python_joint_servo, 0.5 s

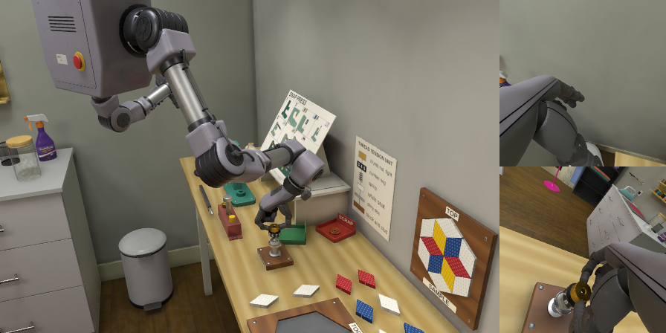R joints -15 37 97 68 -100 -120, 226 -399 104, 0 0 -100, -56 83 0, 15, tips 15 24 108, 22 63 110, 5 44 74, -11 41 66, -27 38 59. L joints 17 5 91 -35 -87 92, 546 418 301, 38 6 -92, 2 -100 -5, 96, tips 15 12 123, 26 -105 124, 5 -106 125, -16 -106 122, -40 -102 103. Torso joints 678. Camera -637 -1060 779, 70 60 -40, 64 -77 -4
right.servo_j([-0.262, 0.638, 1.695, 1.179, -1.740, -2.090])
right.gripper.move(0.015)
right.move_thumb(0.015, 0.024, 0.108)
right.move_index(0.022, 0.063, 0.110)
right.move_middle(0.005, 0.044, 0.074)
right.move_ring(-0.011, 0.041, 0.066)
right.move_little(-0.027, 0.038, 0.059)
left.servo_j([0.299, 0.087, 1.595, -0.615, -1.518, 1.612])
left.gripper.move(0.096)
left.move_thumb(0.015, 0.012, 0.123)
left.move_index(0.026, -0.105, 0.124)
left.move_middle(0.005, -0.106, 0.125)
left.move_ring(-0.016, -0.106, 0.122)
left.move_little(-0.040, -0.102, 0.103)
torso.move(0.678)

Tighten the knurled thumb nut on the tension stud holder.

right.servo_j([-0.488, 0.839, 1.769, 1.467, -1.155, -1.605])
right.gripper.move(0.000)
right.move_thumb(0.017, 0.038, 0.104)
right.move_index(0.021, 0.050, 0.103)
right.move_middle(0.005, 0.044, 0.069)
right.move_ring(-0.011, 0.041, 0.062)
right.move_little(-0.027, 0.038, 0.056)
